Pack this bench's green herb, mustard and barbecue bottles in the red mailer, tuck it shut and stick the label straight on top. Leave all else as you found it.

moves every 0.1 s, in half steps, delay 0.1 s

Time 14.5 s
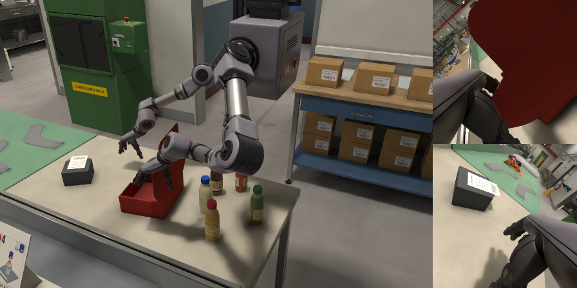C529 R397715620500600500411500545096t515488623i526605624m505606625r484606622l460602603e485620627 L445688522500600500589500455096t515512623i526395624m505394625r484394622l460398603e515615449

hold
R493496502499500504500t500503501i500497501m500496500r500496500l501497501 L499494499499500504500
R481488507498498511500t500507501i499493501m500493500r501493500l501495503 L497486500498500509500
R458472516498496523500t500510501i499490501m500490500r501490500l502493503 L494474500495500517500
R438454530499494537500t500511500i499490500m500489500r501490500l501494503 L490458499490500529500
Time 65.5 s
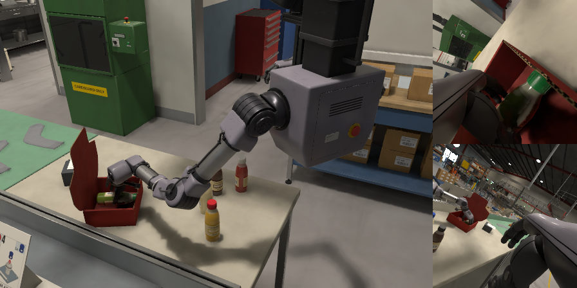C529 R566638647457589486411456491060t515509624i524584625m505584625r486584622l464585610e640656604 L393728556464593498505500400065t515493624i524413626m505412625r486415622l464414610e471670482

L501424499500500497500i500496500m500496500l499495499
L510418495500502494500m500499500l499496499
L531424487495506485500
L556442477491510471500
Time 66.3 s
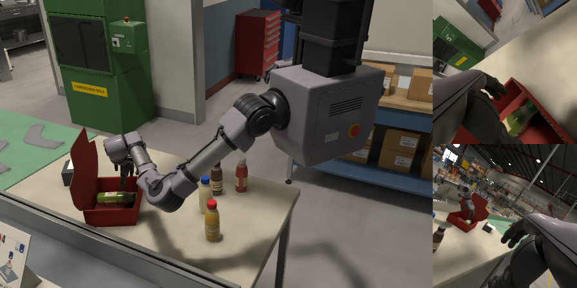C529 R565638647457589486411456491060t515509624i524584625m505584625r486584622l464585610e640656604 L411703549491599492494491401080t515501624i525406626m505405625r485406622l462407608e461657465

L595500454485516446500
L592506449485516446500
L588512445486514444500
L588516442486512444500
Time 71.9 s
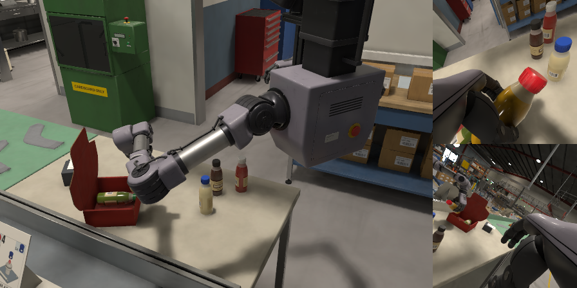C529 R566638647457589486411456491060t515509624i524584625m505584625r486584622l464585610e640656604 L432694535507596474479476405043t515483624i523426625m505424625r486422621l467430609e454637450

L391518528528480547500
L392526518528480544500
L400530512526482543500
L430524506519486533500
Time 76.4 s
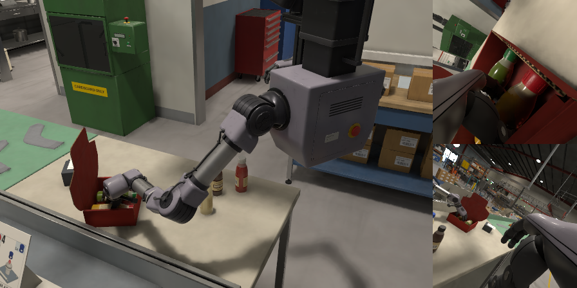C529 R566638647457589486411456491060t515509624i524584625m505584625r486584622l464585610e640656604 L393730536463593498505500400056t516489625i524420625m505418625r486417622l466424610e470665462

Lt499500500r500501500l499495500
L500500500t499500500i500499500r500499500l499496500
L499492501t500503500i500495500m500496500r500496500l499496500
L500480503t500507500i501492500m500492500r499492500l499495500
L500462506t500509500i501491500m500491500r499491500l499495499
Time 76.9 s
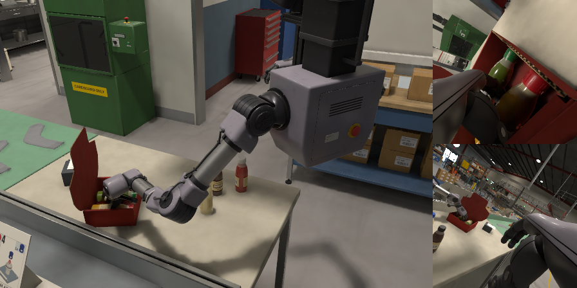C529 R566638647457589486411456491060t515509624i524584625m505584625r486584622l464585610e640656604 L393730537463593498505500400062t515492624i524415625m505415625r486414622l464415610e470665462

L499444507l499496499
L499426510l499495498
L504418514501500496500
L521426522502500486500
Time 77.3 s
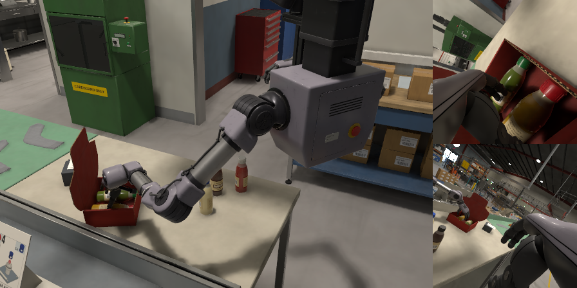C529 R566638647457589486411456491060t515509624i524584625m505584625r486584622l464585610e640656604 L393718538463593498505500400080t514501624i525406625m505406625r485406622l463409608e466660458

L543440530502498474500
L566460541502500462500
L584476547505500450500
L596486549504502445500
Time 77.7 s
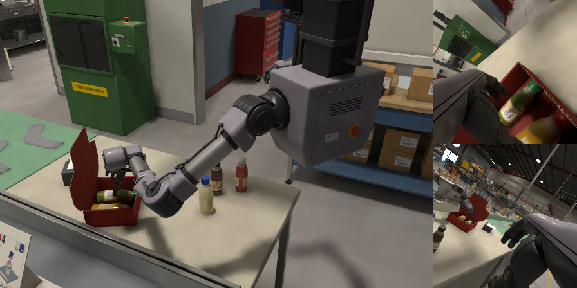C529 R566638647457589486411456491060t515509624i524584625m505584625r486584622l464585610e640656604 L403705544479598499505500400080t514501624i525406625m505406625r485406622l462407607e461653456

L599492546504502445500
L600496545506502443500
L601502546507502442500
L598508543506502443500
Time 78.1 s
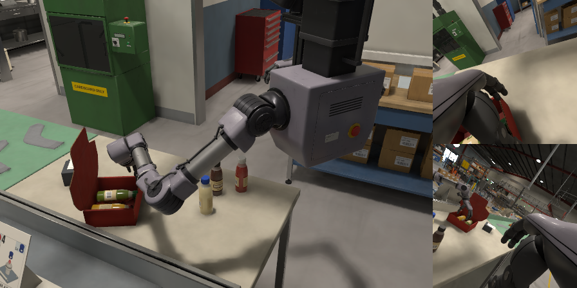C529 R566638647458589486411456491060t515509624i524584625m505584625r486584622l464585610e640656604 L426703554520598501504500400080t514501624i525406625m505406625r485406622l462407607e462657463

L600514542504502442500
L600518539503500443500
L601520537503498443500
L599520533503498446500
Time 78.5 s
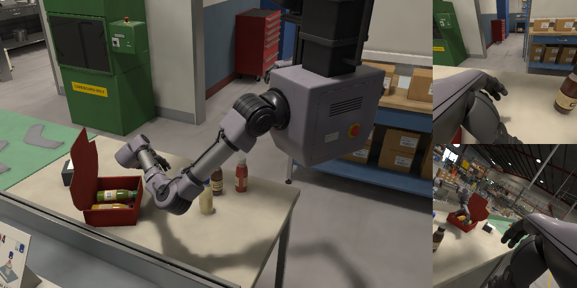C529 R565638647458589486411456491060t515509624i524584625m505584625r486584622l464585610e640656604 L449705562559581503504501400080t514501624i525406625m505406625r485406622l462407607e467666471

L598520532503500446500
L593520528503500449500
L586518527502498450500
L560512517501498466500
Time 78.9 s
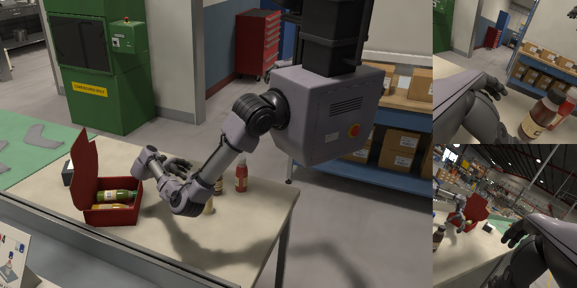C529 R566638647458589486411456491060t515509624i524584625m505584625r486584622l464585610e640656604 L472708569586551504505501400080t514501624i525406625m505406625r485406622l462407607e477674477

L536506511500500479500
L516502503501500490500
hold
L500500500
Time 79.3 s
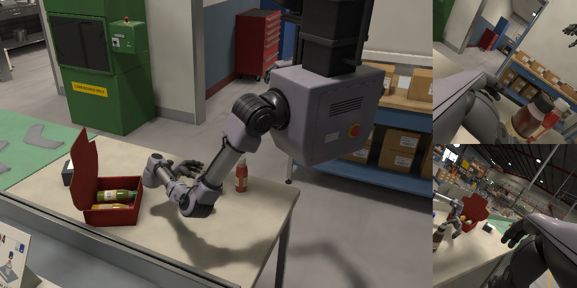C529 R566638647457589486411456491060t515509624i524584625m505584625r486584622l464585610e640656604 L481709572594534505505500400080t514501624i525406625m505406625r485406622l462407607e482678480

hold
L501500501t501498500i500502500m500502500r500501500l502508502
L508506500t501494500i500505500m500505500r500504500l502511502
L518514500l502510502
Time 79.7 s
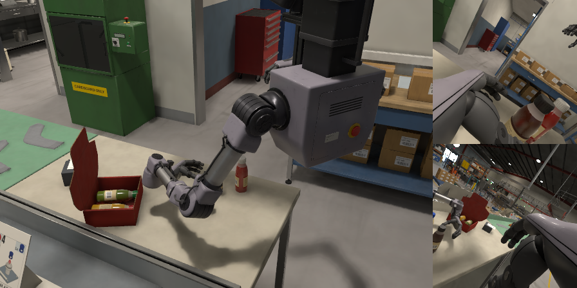C529 R566638647457589486411456491060t515509624i524584625m505584625r486584622l464585610e640656604 L482709572594534505506500400080t515501624i525406625m505406625r485406622l462408608e483678480

L536524502t500494500i500505500m500505500r500504500l501507500
L548530503t500495500i500505500m500505500r500505500l501505500
L551530503t500495500i500505500m500505500l501505500
L545522503t500495500i500505500m500505500r500505500l501506500
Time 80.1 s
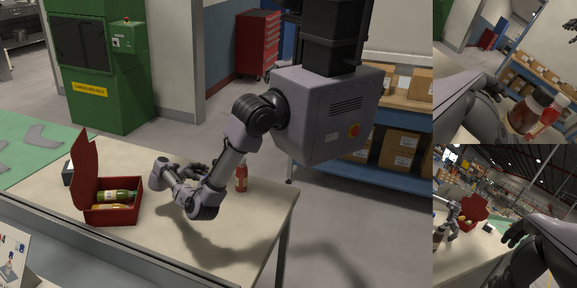C529 R566638647457589486411456491060t515509624i524584625m505584625r486584622l464585610e640656604 L488714572594534505506500400066t515494624i524413625m505412625r485411622l465420609e488681480

L540514504t500495500i500505500m500505500r500505500l501505500
L534510501t500495500i500505500m500505500r500505500l501505500
L523508502t500495500i500505500m500505500r500505500l501505500
L510504501t500496500i500505500m500505500r500505500l501505500
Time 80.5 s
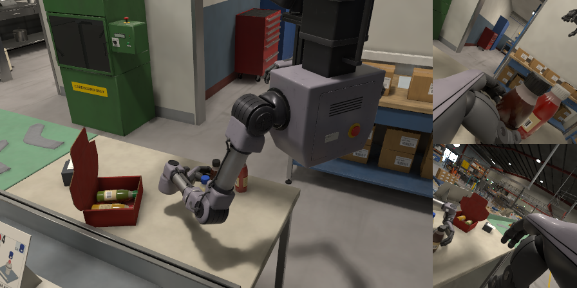C529 R566638647458589486411456491060t515509624i524584625m505584625r486584622l464585610e640656604 L497718572594534505505500400054t515488624i524419625m505418625r486417622l466426609e495684479

L504500501t500496500i500505500m500505500r500505500l501505500
L501500499t499500500i500501500m500501500r500506500l500498500
Lt500486498i500506499m500502499r500505500l499495500
Lt502473494i499512498m500506498r500503499
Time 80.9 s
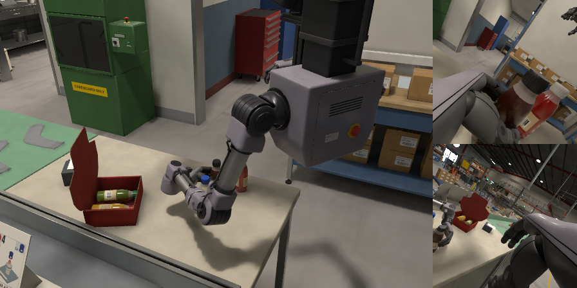C529 R566638647457589486411456491060t515509624i524584625m505584625r486584622l464585610e640656604 L499718573594534505506500400049t515486624i523423625m505422625r486422622l467431609e496684479

Lt503463490i499517497m500509498r500505499
Lt503465490
Lt503465490i498520496m500512498l500502500
hold
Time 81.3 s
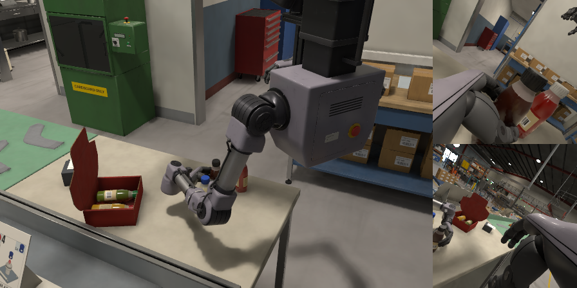C529 R566638647457589486411456491060t515509624i524584625m505584625r486584622l464585610e640656604 L499718573594534505506500400045t516482624i523423625m505422625r486422622l466426609e496684479

Lm500512497
hold
hold
L500494500
L500486500
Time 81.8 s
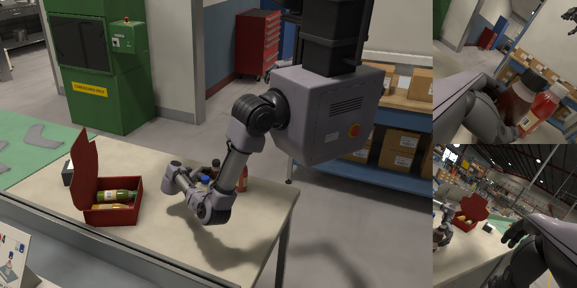C529 R566638647457589486411456491060t515509624i524584625m505584625r486584622l464585610e640656604 L499718573594534505506500400044t515482624i523424625m505423625r486422622l467428609e496684479

L497466500499500501500
L487450499500500506500
L461444492502502518500
L436448485503504530500
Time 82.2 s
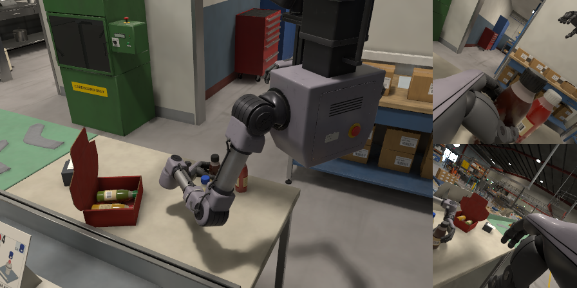C529 R566638647457589486411456491060t515509624i524584625m505584625r486584622l464585610e640656604 L497710572592538505505500400044t515482624i523424625m505423625r486422622l467428609e494683476

L408456479502506542500
L394464477503506551500
L390466476500506554500
L391466474497506557500
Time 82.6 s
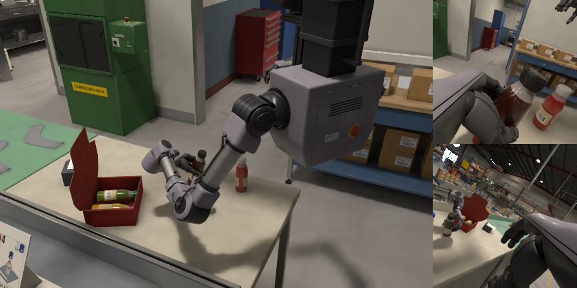C529 R566638647457589486411456491060t515509624i524584625m505584625r486584622l464585610e640656604 L476703568575566503501504400044t515482624i523424625m505423625r486422622l467428609e480675471

L391466471494506557500
L391464471494504557500
L392468473493502556500
L392472473493500556500
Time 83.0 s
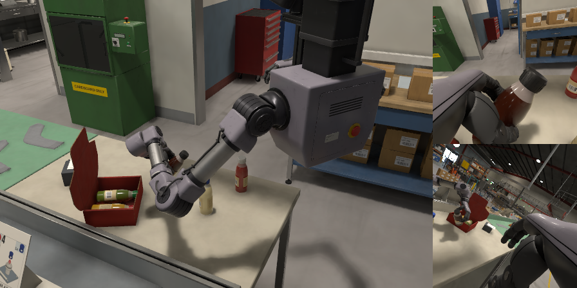C529 R566638647457589486411456491060t515509624i524584625m505584625r486584622l464585610e640656604 L451696562541591498497500400044t515482624i523424625m505423625r486422622l467428609e467665468

L391484474496496555500
L390496473497494557500
L392510473498494552500
L390520473501494552500
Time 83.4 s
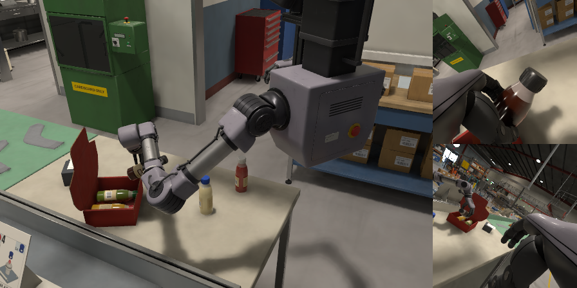C529 R566638647457589486411456491060t515509624i524584625m505584625r486584622l464585610e640656604 L426694556501600496500496400044t515482624i523424625m505423625r486422622l467428609e462658464

L395526470501494552500
L408528471502496548500
L434522478502498537500
L458514484500500524500
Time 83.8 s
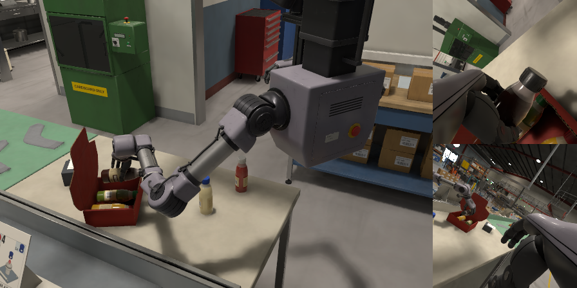C529 R566638647457589486411456491060t515509624i524584625m505584625r486584622l464585610e640656604 L403699551467594498505499400044t515483624i523424625m505423625r486422622l467428609e463658461

L480508493
L494504497
hold
hold
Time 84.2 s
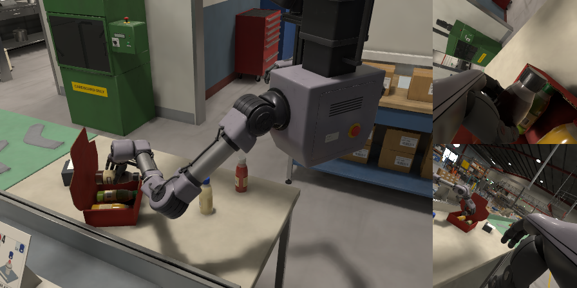C529 R566638647457589486411456491060t515509624i524584625m505584625r486584622l464585610e640656604 L399700549460592498505500400044t515483624i523424625m505423625r486422622l467428609e464659461

hold
hold
L494510495494500500500
L487524488486500501500
L479542481476500500500
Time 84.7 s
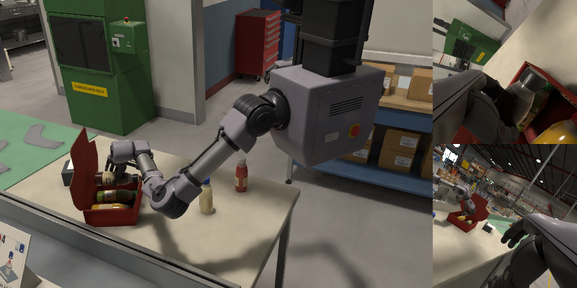C529 R566638647457589486411456491060t515509624i524584625m505584625r486584622l464585610e640656604 L398702548460591495505496400044t515483624i523424625m505423625r486422622l467428609e465660461

L476554479472500499500
L482566484474500498500
L491570492480500498500
L497562500487500499500
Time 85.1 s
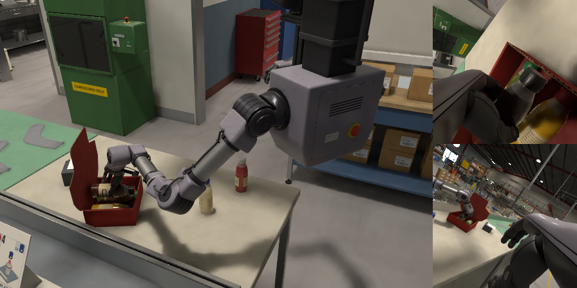C529 R566638647458589486411456491060t515509624i524584625m505584625r486584622l464585610e640656604 L394715544461589478504478402044t515482624i523424625m505423625r486422622l467428609e468666472

L499548507
L498528514503500503500
L498514517509500502500
L501512517513500501500
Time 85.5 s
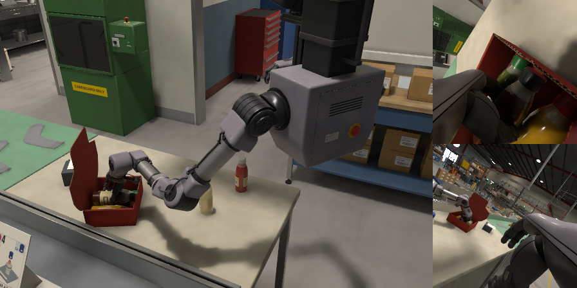C529 R565638647457589486411456491060t515509624i524584625m505584625r486584622l464585610e640656604 L393723546460589477505477403044t516483624i523424625m505423625r487423622l467428609e471670480

L502514515514500499500
L503514508516498501500
L504516504517498499500t504464489i499517496m500510498r500505499
L503514497517500499500
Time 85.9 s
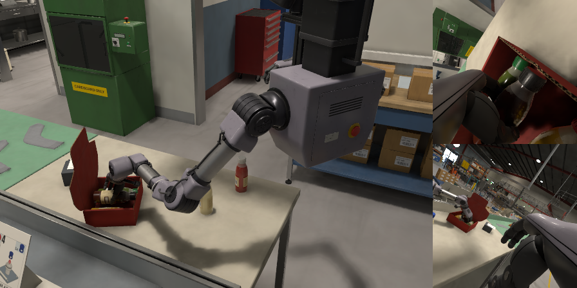C529 R566638647457589486411456491060t515509624i524584625m505584625r486584622l464585610e640656604 L393725549459591489505490401044t516483624i523425625m505423625r487423622l467428609e472670478

L501520493516500501500
L504524490513500501500
L505528488511500499500
L504530487510500498500
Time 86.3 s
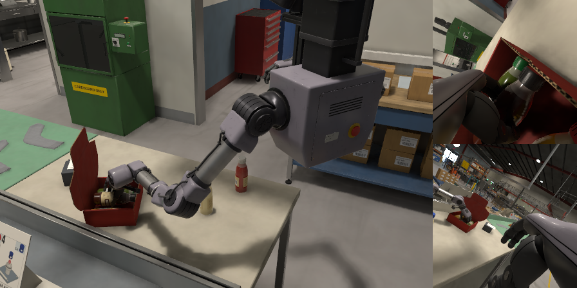C529 R565638647457589486411456491060t515509624i524584625m505584625r486584622l464585610e640656604 L393727549458591501505503400044t517483624i523424625m505423625r487424622l467428609e472670472

L505528488
L505526491497498497500
hold
hold
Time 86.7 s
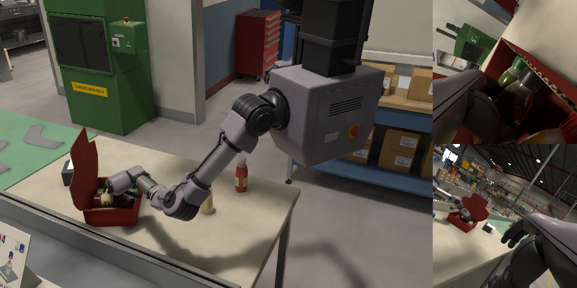C529 R565638647457589486411456491060t515509624i524584625m505584625r486584622l464585610e640656604 L393728548457590507505510401044t517483624i523424625m505423625r487424622l467428609e472669468

hold
Lt500481496i499509498m500505499r500502500
L504520496491500495500t501500500i500501500m500499500r500501500
L504518496t500501500i500499500r500499500l500499500
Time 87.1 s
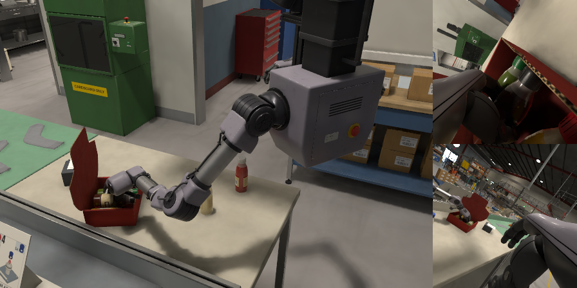C529 R565638647457589486411456491060t515509624i524584625m505584625r486584622l464585610e640656604 L392728548457590508504511401045t517483624i523424625m505423625r487424622l467428609e472669468

Lm500499500
L504516498t499499500i500499500m500498501r500498500l500498500
Lt499499500i500499500r500498500l500498500
Lt500503500i500495500m500494501r500495500l499495500
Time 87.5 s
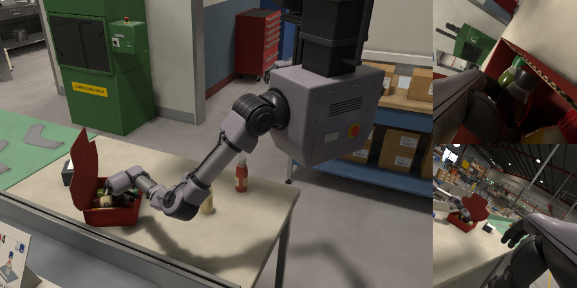C529 R565638647457589486411456491060t515509624i524584625m505584625r486584622l464585610e640656604 L392728547458590507504510401050t517487625i523422625m505421624r486422622l466427609e472669468

Lt499506499i501492500m500491501r499494500l498491500
Lt498506499i501492499m500490501
Lt498502500i501493500r500498500l499494500
Li501495500m500493502
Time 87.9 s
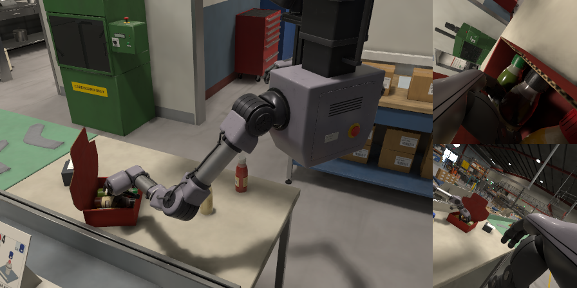C529 R565638646457589486411456491060t515509624i524584625m505584625r486584622l464585610e640656604 L392728547458591507504509401061t516491624i524416625m505414625r486417622l465418609e472669468

Lt499499500
Lt500499500i500502500m500497501
Li500504500m500499500
Lm500501500
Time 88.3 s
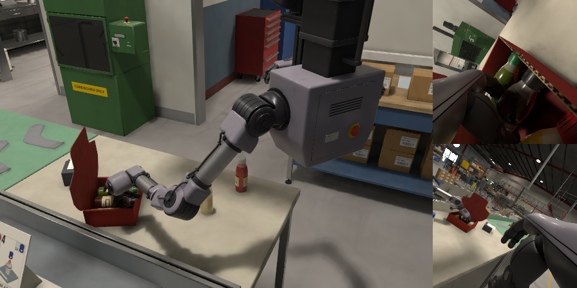C529 R566638647457589486411456491060t515509624i524584625m505584625r486584622l464585610e640656604 L393729547459591505505508400063t514489624i524413625m505410626r486417622l464416609e472669469

L504500498
L504490498i500503500m500501500
L501468499
L500444500m500503499
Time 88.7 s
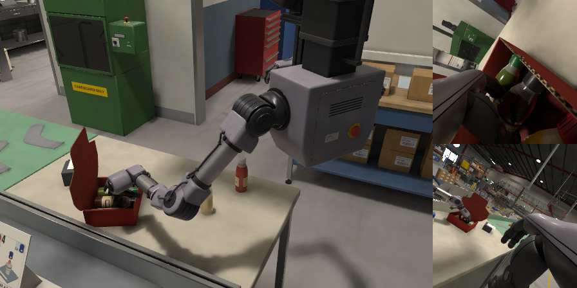C529 R566638647457589486411456491060t515509624i524584625m505584625r486584622l464585610e640656604 L393728547459591504505507400061t515490624i524416625m505411626r486417622l464416609e472669469

L501426501500500500500m500503499
L503416506i500499500m500504499
L510412525503504503500m500503500
L518418546506508508500
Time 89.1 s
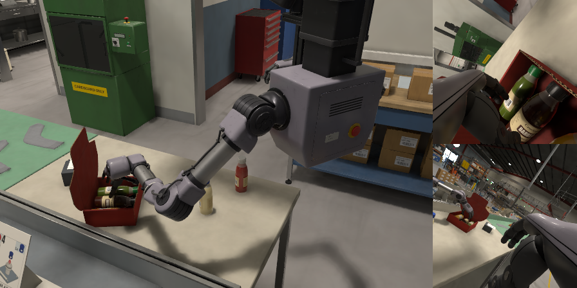C529 R566638647457589486411456491060t515509624i524584625m505584625r486584622l464585610e640656604 L394711548458591505505507400059t515490624i524417625m505415625r486417622l464416609e468663462

L530424568510512509500
L535430580515512511500
L536430589522512509500
L539430592526510507500
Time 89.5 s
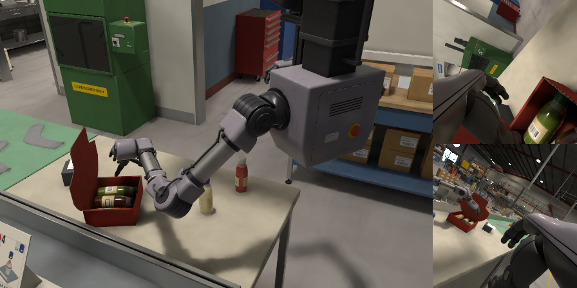C529 R566638647457589486411456491060t515509624i524584625m505584625r486584622l464585610e640656604 L400694564453587517495516401059t515490624i524417625m505416625r486417622l464416609e467663465

L537432587530508503500
L538432589535506497500
L537432587538506491500
L537432585538504488500
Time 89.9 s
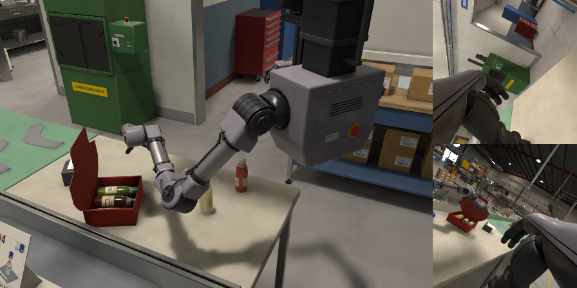C529 R566638647458589486411456491060t515509624i524584625m505584625r486584622l464585610e640656604 L409679584455580539491539408059t515490624i524416625m505416625r486417622l464416609e470669477

L537432585538504485500
L538432586536504484500
L537430587535504483500
L535430586530504482500
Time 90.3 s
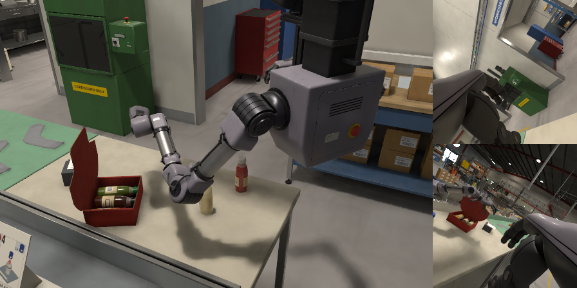C529 R566638647458589486411456491060t515509624i524584625m505584625r486584622l464585610e640656604 L418663603465571561494563422059t515490624i524416625m505416625r486417622l464416609e474672491

L537430587526504483500
L538430589522504485500
L538430589521504486500
L537432587519504488500
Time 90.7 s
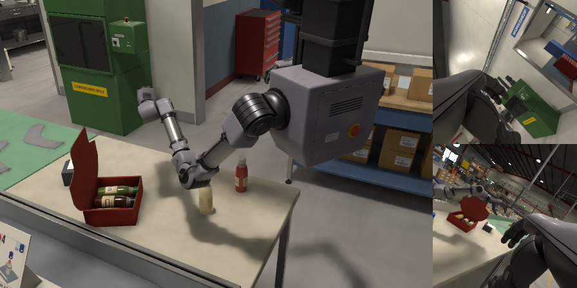C529 R566638647458589486411456491060t515509624i524584625m505584625r486584622l464585610e640656604 L426648623476563574501576435059t515490624i524416625m505416625r486417622l464416609e480672511

L537432587519502491500
L538430589521500492500
L538430586521500495500
L538436577520500496500
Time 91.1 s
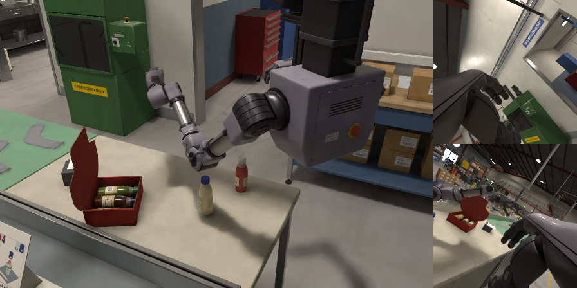C529 R566638647458589486411456491060t515509624i524584625m505584625r486584622l464585610e640656604 L435632642482553583506585447059t515490624i524416625m505416625r486417622l464416609e487665531

L531450561517500496500
L523466543511498497500
L511484521506498500500
L505494507
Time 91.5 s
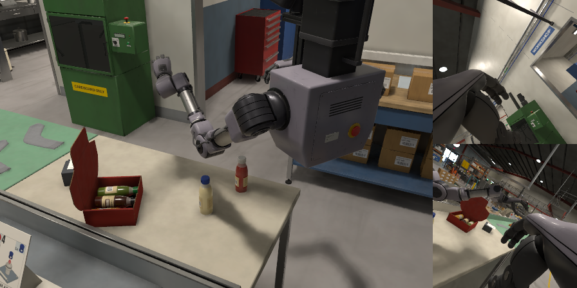C529 R566638647458589486411456491060t515509624i524584625m505584625r486584622l464585610e640656604 L441622654482545588509590456059t515490624i524416625m505416625r486417622l464416609e493659543

hold
hold
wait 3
L499502499
hold
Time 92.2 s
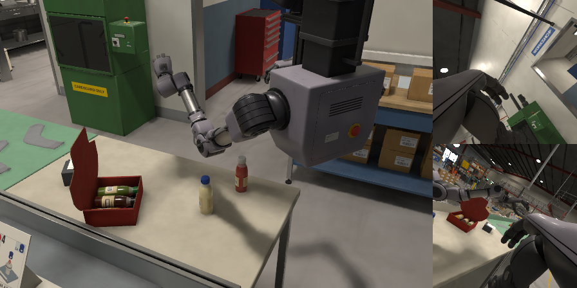C529 R566638647457589486411456491060t515509624i524584625m505584625r486584622l464585610e640656604 L442622655482544588508590457059t515490624i524416625m505416625r486417622l464416609e494658543

hold
hold
B500499501
B502498506
B505496513
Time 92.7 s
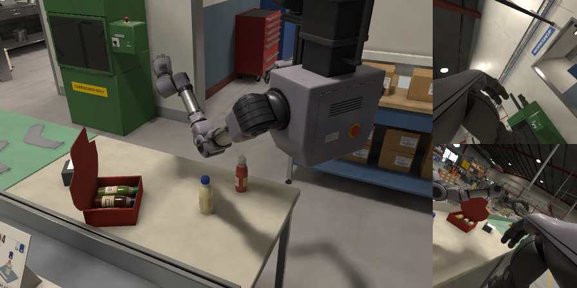C529 R565638647458589486411456491060t515509624i524584625m505584625r486584622l464585610e640656604 L441622654482544588509590457059t515490624i524416625m505416625r486417622l464416609e494658543

B508494522
B511491531
B514489539
B516487546
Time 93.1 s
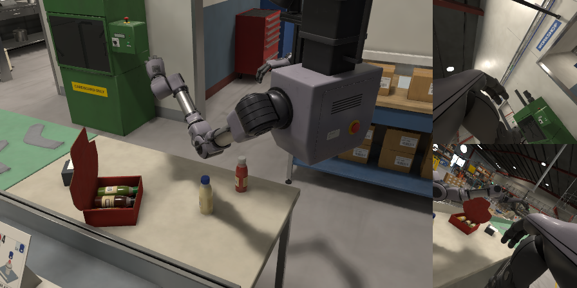C529 R555638650459589483412456484060t515509624i524584625m505584625r486584622l464585610e634656612 L431622648475544586512590458059t515490624i524416625m505416625r486417622l464416609e492658542

B519485552
B521484559
B523482565
B525481571
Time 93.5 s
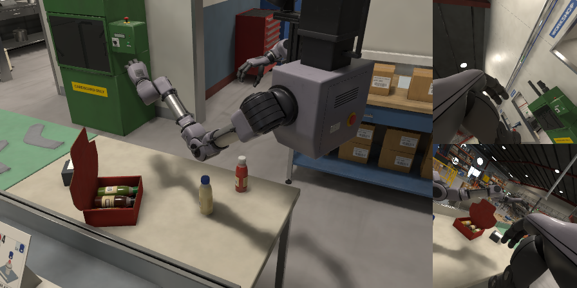C529 R533638655462589476415456469060t515509624i524584625m505584625r486584622l464585610e618656629 L410622632461544581519590460059t515490624i524416625m505416625r486417622l464416609e489658538

B527480574
B528479577
B529478580
B530478582
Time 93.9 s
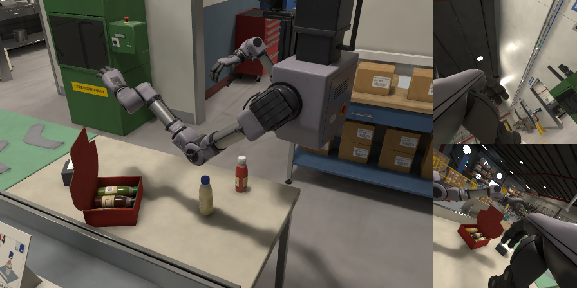C529 R501638655469589468425456451060t515509624i524584625m505584625r486584622l464585610e591656649 L387622605444544570527590465059t515490624i524416625m505416625r486417622l464416609e485658531

B530478582
B530478582
B529478581
B529479580
